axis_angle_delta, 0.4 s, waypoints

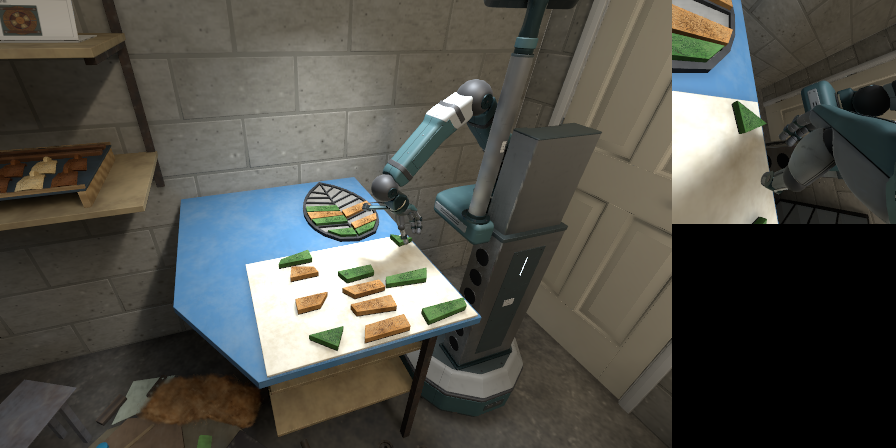R -15 377 84, -28 -20 -94, 58 -82 0, 56, tips 15 11 124, 21 82 125, 4 82 125. Base. Camera -792 916 711, 79 -28 -54, -32 -95 2

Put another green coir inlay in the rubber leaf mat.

position: -0.1 0.0 0.0; rotation: 0.05 -0.93 0.36 0.1; gripper: 5.6; thumb: 0.0 0.0 0.0; middle: 0.0 0.0 0.0
base: 6.0 0.0 0.0
